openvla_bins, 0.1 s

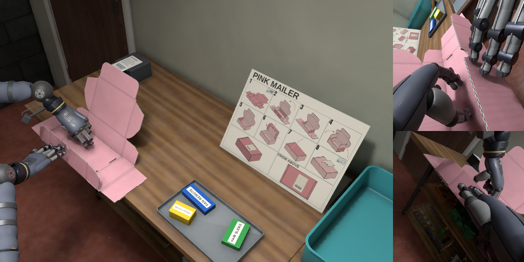R -514 144 1274, 8 54 84, 26 -82 50, 29, tips 56 103 75, 27 144 97, 2 152 104, -20 146 94, -40 123 86. L -417 36 1377, 16 62 77, -80 -37 46, 47, tips 16 -16 124, 24 -78 126, 6 -77 125, -10 -40 66, -22 -39 60. Base. Camera 1750, 0 -74 -67

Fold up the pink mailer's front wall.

124 134 117 128 128 128 78 128 128 128 128 128 128 129 128 128 128 128 128 128 128 128 128 128 128 128 128 128 127 128 128 128 128 128 128 128 128 128 128 128 128 128 128 128 128 128 128
